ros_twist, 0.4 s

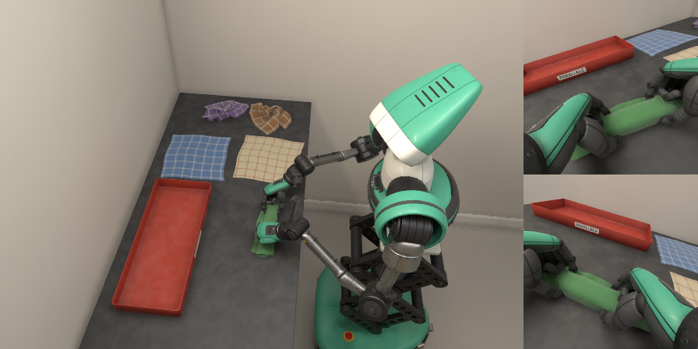R 449 -46 866, 0 41 -91, 100 0 0, 20, tips 15 22 124, 15 72 125, 6 43 72, -10 41 64, -22 40 58. L 450 55 866, -1 -41 -91, -100 0 1, 20, tips 15 -23 124, 15 -72 125, 6 -45 73, -10 -41 64, -22 -40 58. Base. Camera 352 1015 2229, 9 -67 -74, -99 -12 0

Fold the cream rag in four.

right_twist: {linear: {x: 0.001, y: 0.000, z: 0.002}, angular: {x: 0.00, y: 0.00, z: 0.00}}
right_gripper: {position: 0.026}
right_thumb: {thumb_x: 0.001, thumb_y: -0.007, thumb_z: 0.000}
right_index: {index_x: 0.000, index_y: 0.007, index_z: 0.000}
right_middle: {middle_x: 0.000, middle_y: 0.002, middle_z: 0.007}
right_ring: {ring_x: 0.000, ring_y: -0.003, ring_z: 0.002}
right_little: {little_x: 0.000, little_y: 0.000, little_z: 0.000}
left_twist: {linear: {x: 0.001, y: 0.000, z: 0.004}, angular: {x: 0.00, y: 0.00, z: 0.00}}
left_gripper: {position: 0.026}
left_thumb: {thumb_x: 0.001, thumb_y: 0.007, thumb_z: 0.001}
left_index: {index_x: 0.000, index_y: -0.010, index_z: 0.000}
left_middle: {middle_x: 0.000, middle_y: 0.003, middle_z: 0.001}
left_ring: {ring_x: 0.000, ring_y: 0.000, ring_z: 0.004}
left_little: {little_x: 0.001, little_y: 0.003, little_z: 0.004}
cmd_vel: {linear: {x: 0.000, y: 0.000}, angular: {z: 0.000}}
